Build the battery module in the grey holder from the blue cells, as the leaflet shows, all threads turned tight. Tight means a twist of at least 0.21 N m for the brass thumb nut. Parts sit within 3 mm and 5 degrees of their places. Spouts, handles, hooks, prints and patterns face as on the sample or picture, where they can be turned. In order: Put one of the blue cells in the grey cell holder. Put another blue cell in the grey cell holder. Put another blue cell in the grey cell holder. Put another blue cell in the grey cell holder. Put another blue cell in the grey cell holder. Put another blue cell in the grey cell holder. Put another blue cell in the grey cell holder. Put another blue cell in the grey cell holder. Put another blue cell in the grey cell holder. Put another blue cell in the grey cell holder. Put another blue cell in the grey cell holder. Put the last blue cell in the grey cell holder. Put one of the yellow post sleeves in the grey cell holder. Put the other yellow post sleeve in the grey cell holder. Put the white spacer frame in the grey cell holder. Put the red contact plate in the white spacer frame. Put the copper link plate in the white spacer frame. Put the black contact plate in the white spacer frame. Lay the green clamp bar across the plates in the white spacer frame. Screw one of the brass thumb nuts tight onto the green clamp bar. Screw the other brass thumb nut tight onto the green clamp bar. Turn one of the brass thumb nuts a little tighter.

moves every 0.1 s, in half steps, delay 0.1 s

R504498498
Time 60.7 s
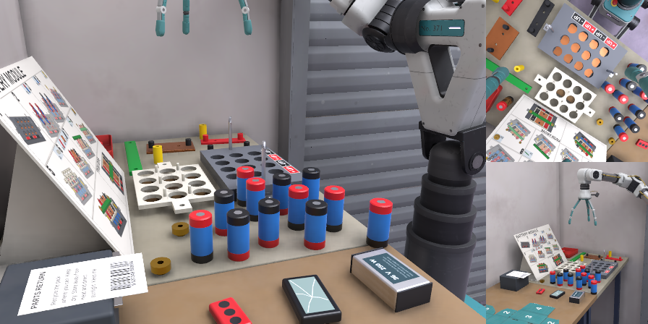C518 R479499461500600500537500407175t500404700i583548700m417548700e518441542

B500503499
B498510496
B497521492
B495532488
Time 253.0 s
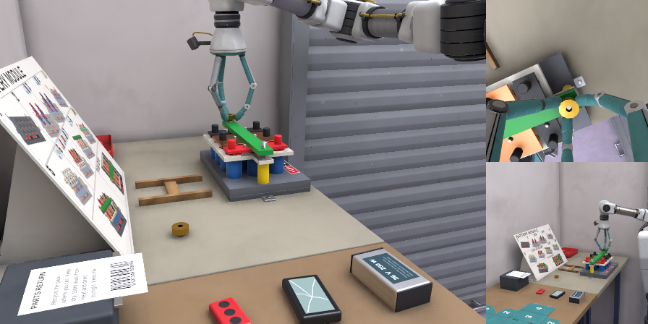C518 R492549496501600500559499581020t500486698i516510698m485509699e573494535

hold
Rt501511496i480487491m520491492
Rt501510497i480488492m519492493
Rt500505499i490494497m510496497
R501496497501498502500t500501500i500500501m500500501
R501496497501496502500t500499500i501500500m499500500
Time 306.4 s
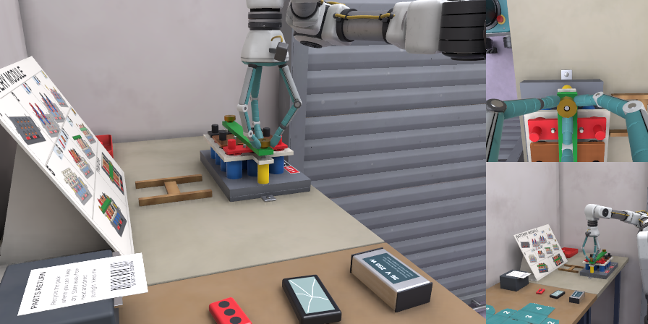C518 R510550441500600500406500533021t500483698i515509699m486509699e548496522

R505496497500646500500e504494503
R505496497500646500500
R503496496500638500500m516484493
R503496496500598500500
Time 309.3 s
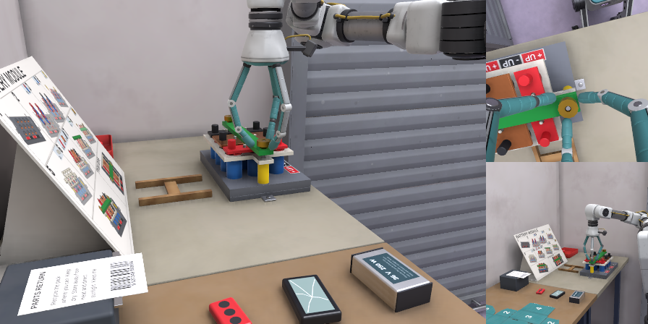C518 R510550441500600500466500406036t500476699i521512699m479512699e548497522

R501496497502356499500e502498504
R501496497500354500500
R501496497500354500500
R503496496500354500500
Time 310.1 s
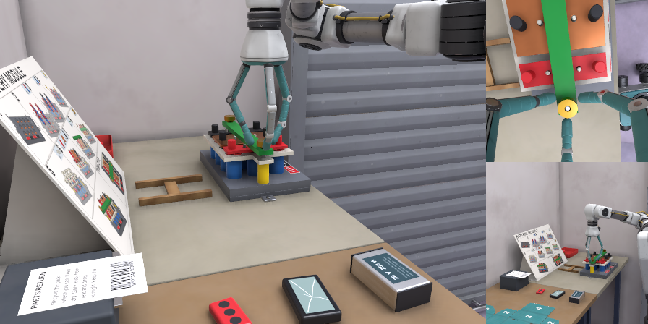C518 R510550441500600500597500476036t500476699i521512699m479512699e547498521

R503498496500356500500
R503498496500354500500
R504496498500354500500
R504498498500362500500t500502500i498499500m502499500
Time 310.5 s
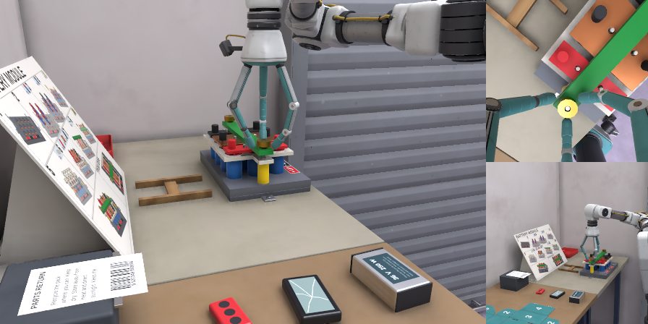C518 R510550441500600500583500556036t500476699i521512699m479512699e547498521

R504496498500404500500t500505500i496498500m504498500
hold
Rt500505500i496498500m504498500
R504498498500498500500t500504500i496498500m504498500
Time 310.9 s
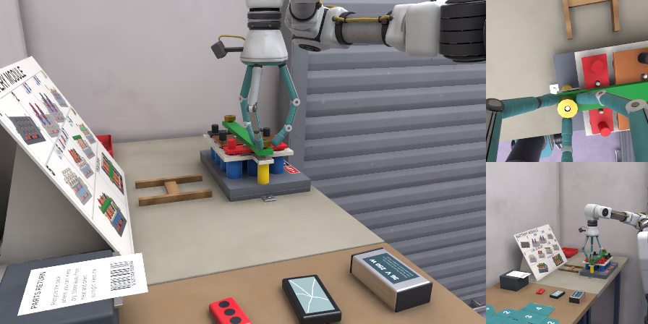C518 R510550440500600500535500594028t500480699i518510699m482510699e547498521

R504498498500504500500t500505499i493496498m507496498
R502498499500512500500t500512496i485491494m516491494
R502498499501546502500t500516494i479488491m520488491
R502498499501586502500i480489492
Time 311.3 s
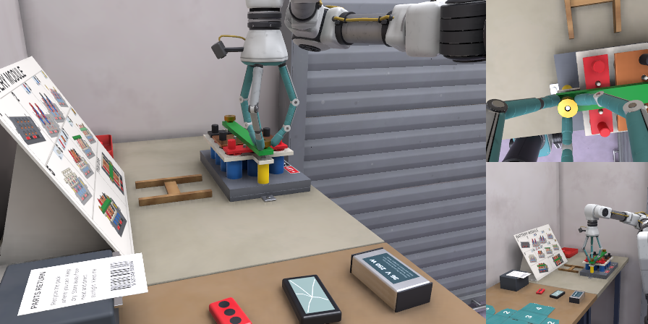C518 R510550440500600500536500593022t500483699i516509699m485509699e547499521

R502496499501618502500i480490492m519487492e508492507
R501496502500636500500t500516494i477491491m520485491
R501496502500642500500
R503496501500644500500
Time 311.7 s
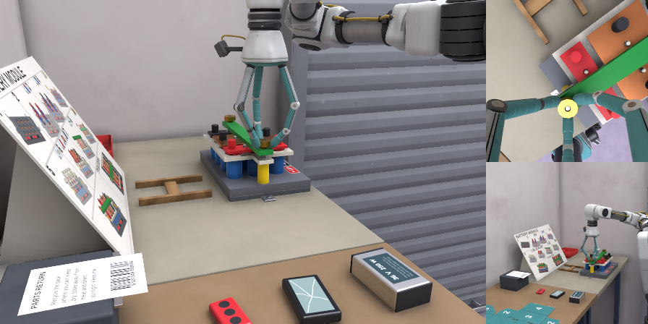C518 R510550441500600500581500559021t500484698i515507698m486510699e547498521

R503496501500644500500
R503496501501644502500i477490491m522485490
R503496501501646502500t500517494i476490491m522484490
R504496500501646502500
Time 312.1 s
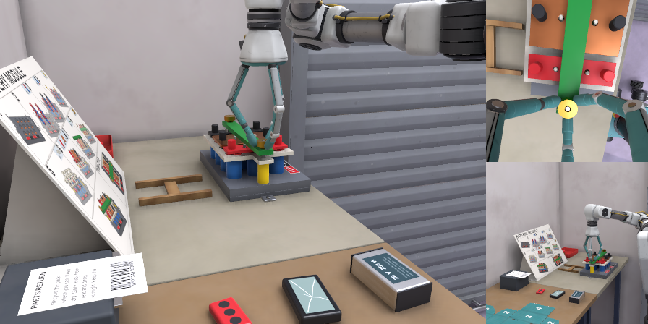C518 R509550441500600500598500479020t500484698i515508698m485509699e547498521

R504496500500646500500t500519493i473488489m526482488e508494507
R504496500500644500500i472488488m526481487
R504496498500644500500t500520493i471488488m527481487
R504496498500644500500
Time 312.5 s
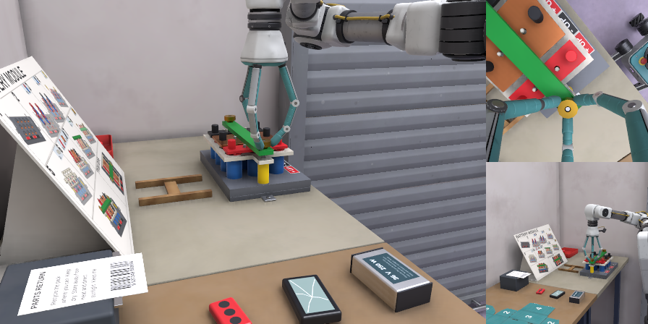C518 R510550441500600500550500413020t500484698i515508698m485509699e548497522

R504496498501646502500
R504496498501638502500
R504496498500598500500
R502496499500554500500t500513496i478494492m519484492
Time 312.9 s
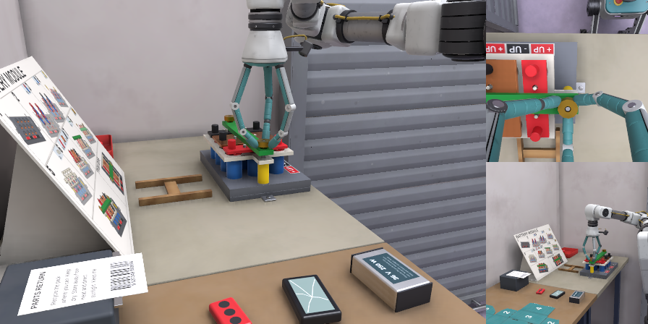C518 R510550441500600500470500405020t500485698i515508698m486510699e547497522

Rt500515495i476494491m520482491
Rt500517494i472493489m522480489
Rt500520493i469491488m525478487
Rt500521492i467491486m526477486
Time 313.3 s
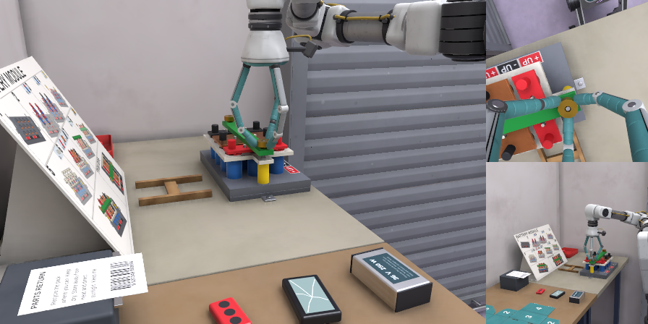C518 R510550441500600500448500414020t500485698i516507698m486510699e547497522

R502496499500516500500i466490486m528476485
R502496499500546500500t500521492i466491486m527476485
R504496498500574500500m528476485e508492507
R504496498501590502500t500522492i465491486
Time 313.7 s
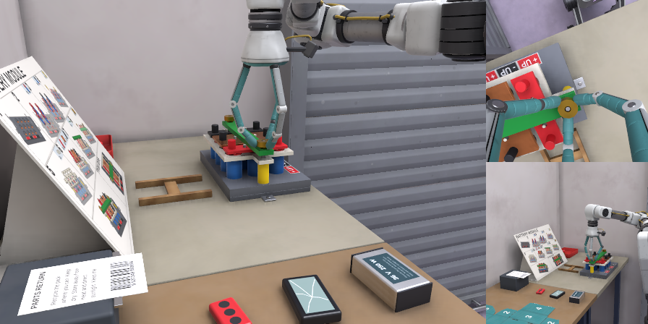C518 R510550441500600500441500419020t500485698i515507698m486510699e547497522

R504496498501578502500i465491485m528475484
R502496499500550500500
Rt500521492i465493486m526474485
R502496499500508500500t500520492i464495486m525473485
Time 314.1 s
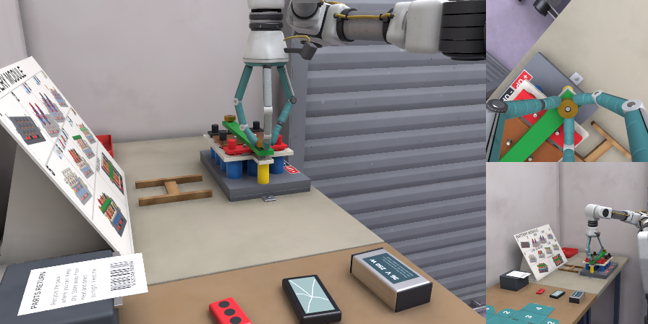C518 R510550441500600500412500452019t500485698i515506698m487511699e548496522

hold
Rt500520493i464497486m524472485
R503496501500506500500t500521492i463496485m526471484
R502496499500528500500
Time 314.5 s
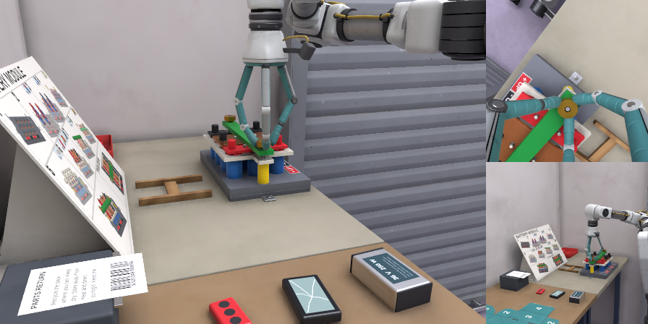C518 R510550441500600500411500454019t500485698i515506698m486511699e548496522

R502496499500550500500
R502496499500546500500i463497485m525471484
hold
Ri462499485m524469484
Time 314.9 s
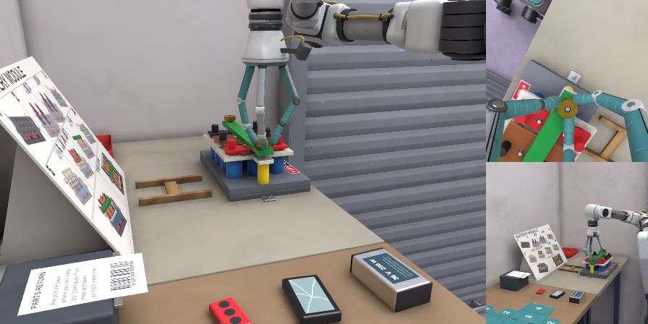C518 R510550441500600500404500473019t500485698i515506698m486511699e548496522

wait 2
R503494501t500515495i473493490m522481490
Rt500505498i490500497m507492497
Rt500499500i500501500m499500500
R503492501t500499500i500501500m498500500
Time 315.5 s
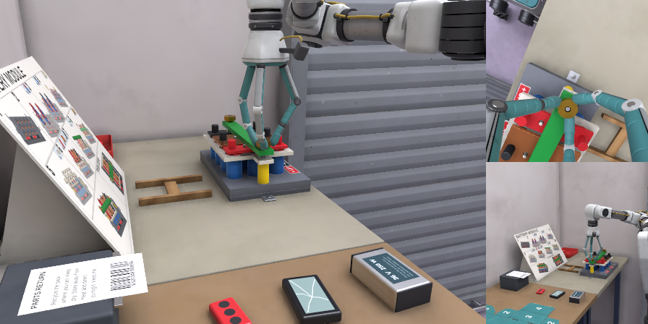C518 R510550441500600500403500477020t500485698i516505698m487512699e548496522

R503484501t500498500i501502500m498500500
R500474504501496502500t500500499i499501500m500499500
R496458518500478500500t500497500i501502499m497501500
R490450537500456500500t500497500i501502499
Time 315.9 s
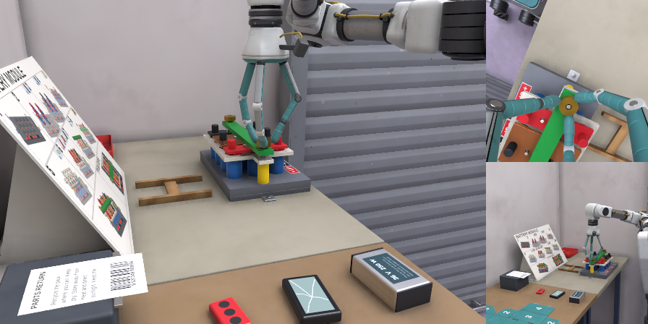C518 R510548441500600500403500477026t500483698i519507699m485513699e548496522

R481456564500426500500t500496501i502503500m496501500
R474470585500402500500t500496501i502503501m497500500
R472482598502386499500t500496501m497499500
R470486603502380499500t500497501i501502501
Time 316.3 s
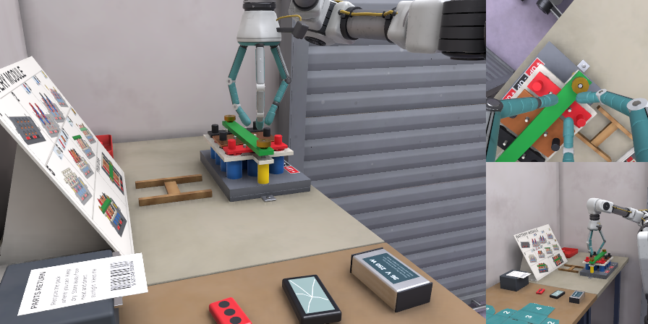C518 R507541450500600500417500444032t500479698i520510699m481513699e553495525

R469488606500376500500t500498501
R469490606501376502500
R469490606501376502500
R469490606503376501500
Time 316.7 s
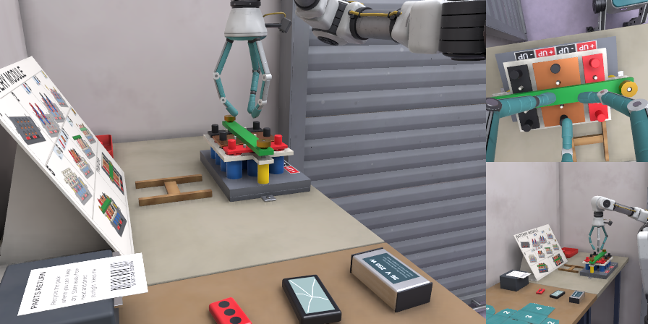C518 R501540468500600499473499404036t500475699i521512700m479513699e562495530

R468490604503376501500
R469492602501378502500
R474502593501390502500e526504511
R478514579501408502500e521504510
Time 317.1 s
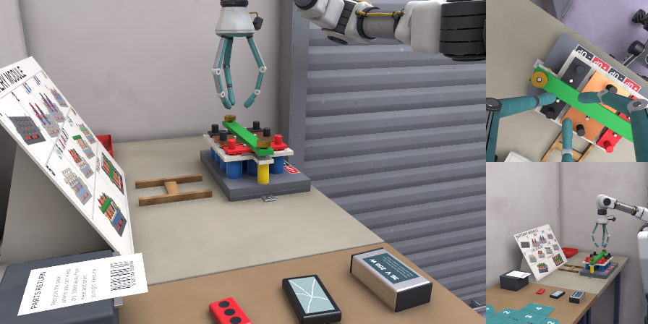C518 R495539486500600500542500409036t500475700i521512700m479513699e569495533

R486522552503436501500e515506508
R492524529503464501500e512504505
R500516509
R501508502500494500500
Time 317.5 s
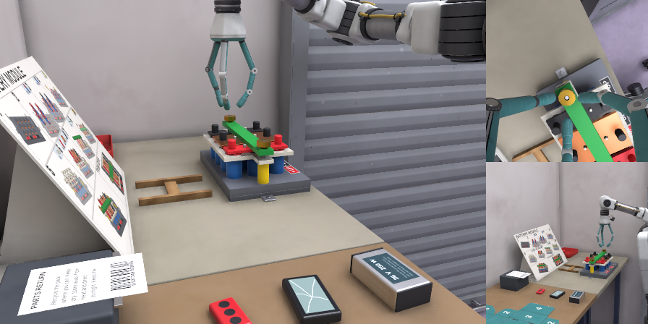C518 R492542497500600500576500435036t500475700i521512700m479513699e572495534

hold
hold
hold
R504502498
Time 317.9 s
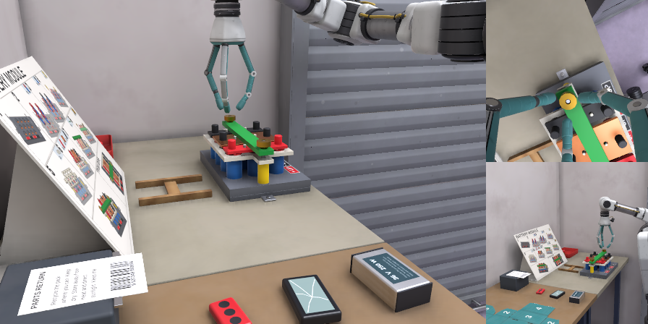C518 R492543497500600500578500437036t500475700i521512700m479513699e572495535

R504508498
R504514498
R504520498
R504520498
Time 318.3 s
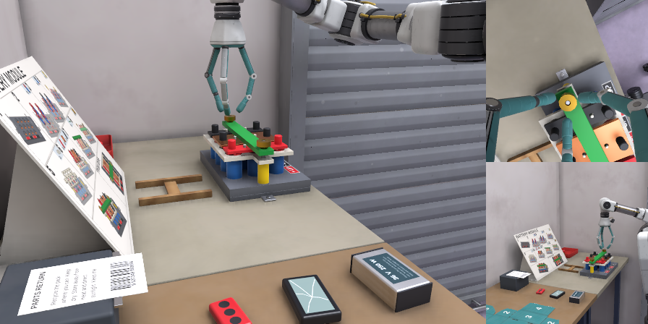C518 R492545497500600500578500437036t500475700i521512700m479513699e572495535

R504520498
R504514498
R504512498
hold
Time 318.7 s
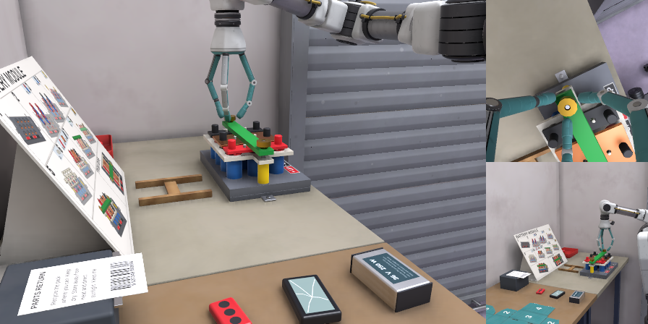C518 R492549497500600500578500437036t500475700i521512700m479513699e573496535

hold
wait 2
R504498498501502502500t500505500i495497500m503498500
R504498498501504502500
Rt500505500m503498500
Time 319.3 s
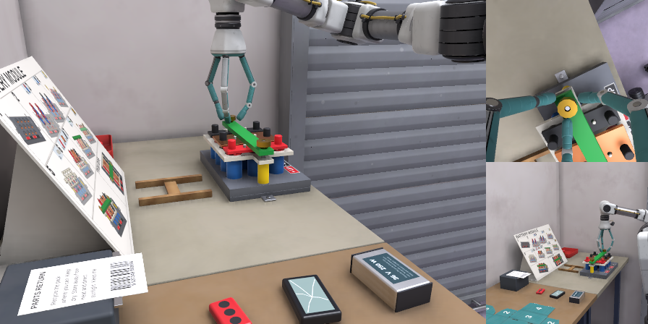C518 R492550497500600500578500437035t500476700i520512700m479512699e574496535

R502496499500504500500t500504500i497498500m503498500
R501496497500504500500m503498501
R501496497500512500500t500502500i499500500m503498501
R504496498500544500500t500506498i491495497m507496498
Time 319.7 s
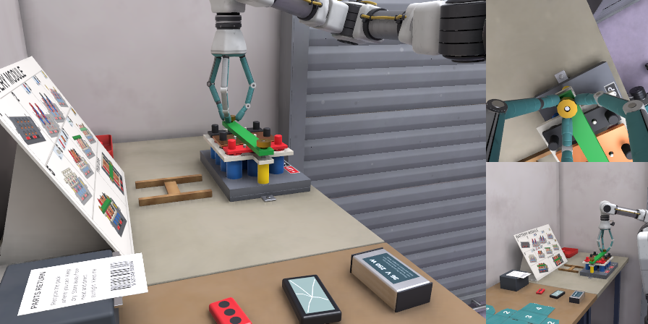C518 R492550497500600500576500435025t500482700i517510700m483510699e574495535

R504498498500584500500t500512496i483490494m514492494
R504498500500616500500t500513495i482490493m514491493
R504496500500632500500t500511496i484493494m511490495
R504496500500640500500t500510497i485494495m508490496
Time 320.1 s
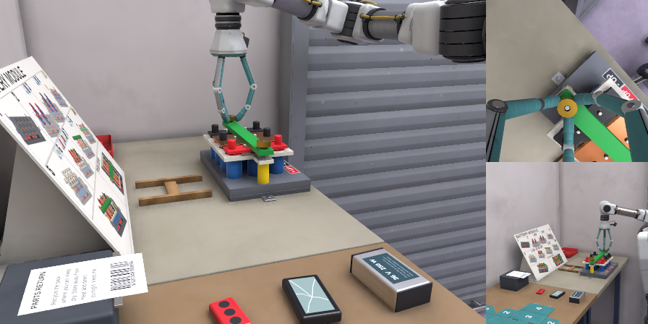C518 R492550497500600500546500411022t500483699i516508700m486511699e574495535

R504496500500642500500t500511496i484493494m510488495
R505496497501642502500t500513496i481491493m513486494
R505496497501636502500i482492493m513486494e501504502
R505496497500598500500t500515495i478490491m516484492
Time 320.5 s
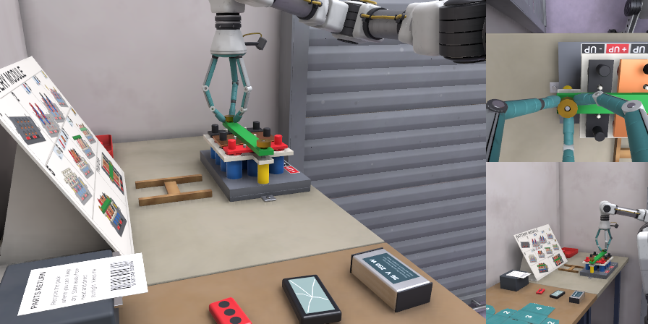C518 R492550497500600500468500405021t500484699i515508699m486511699e574495535

R504496498500554500500t500517494i476489490m518482491
Rt500519493i474488489m520481489
hold
Ri474487489m520480489
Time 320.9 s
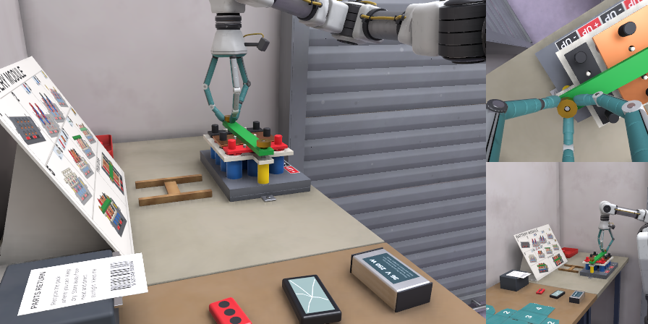C518 R492550497500600500432500427021t500484698i515508699m486511699e574495535

Rt500520493i473487488m521479489
R504494498500516500500i472486488
R504496498500546500500
R505496497500574500500
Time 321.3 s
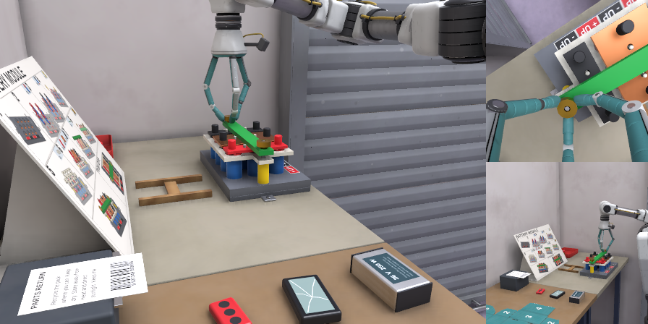C518 R492550497500600500428500430020t500484698i515508699m486510698e574495535

R505496497501590502500
R505494497501578502500i473487488m520478489
R505494497500550500500
R505496497500524500500
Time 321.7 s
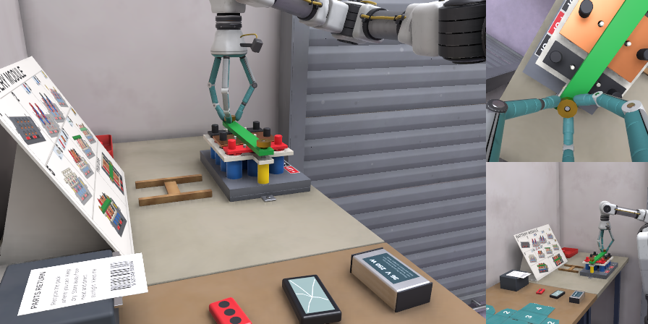C518 R492550497500600500406500465021t500484698i515508699m486511699e574495535

Rt500519493i472488488m522484490
Rt500518494i472488489m522488491
hold
R503496496500506500500t500517494i473488489m522489491
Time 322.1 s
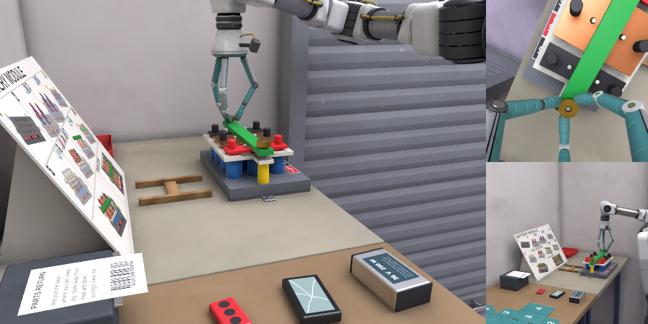C518 R493550497500600500403500475020t500485698i516508699m484505698e574495535

R503496496500538500500
R503496496500570500500t500516495i474488490m521491492
R502496495500566500500
hold
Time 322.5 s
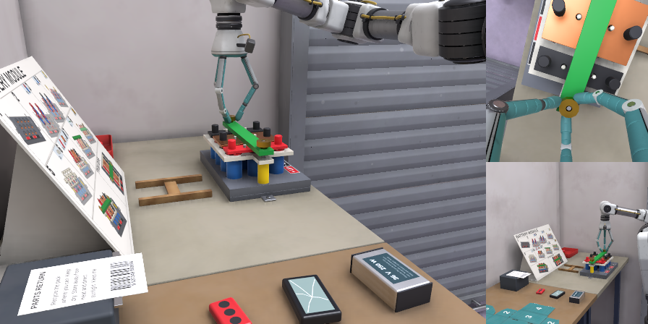C518 R493550497500600501400500498020t500486698i518507699m486508698e574495535

Rt500515495i471493489m518487492
Rt500514495i472495490m517486492
Rm517486492
Ri475496491
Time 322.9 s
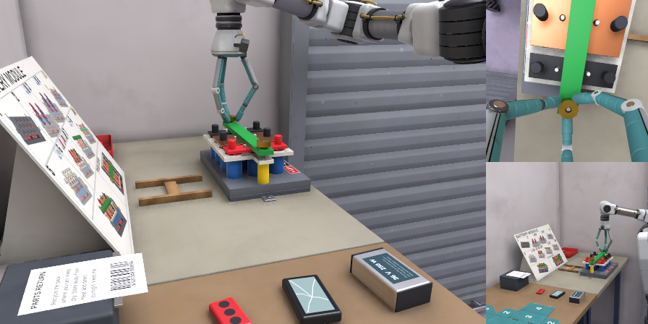C518 R493550497501600500400500509020t500485698i516506699m484509699e574495535

R502496499501522502500i473495490m521485491
R502496499501560502500
R502496499499572503500t501515495i472496490m522484490
R502496499498554501500
